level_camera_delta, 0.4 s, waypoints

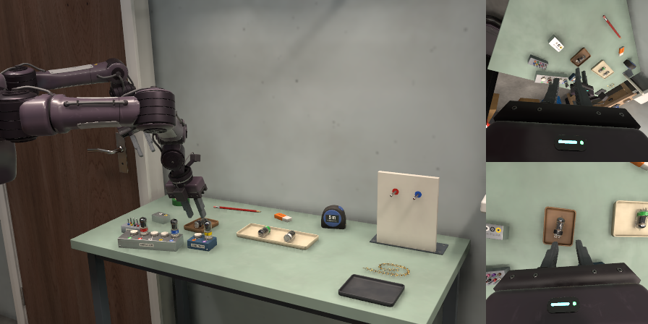R -167 585 1605, 23 94 25, 90 -11 -43, 34. L -328 418 1747, 36 85 -38, 93 -34 13, 30. Camera 1489, -1 26 97, 100 5 0

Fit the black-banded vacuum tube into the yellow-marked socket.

R491511526517536503500 L500500500
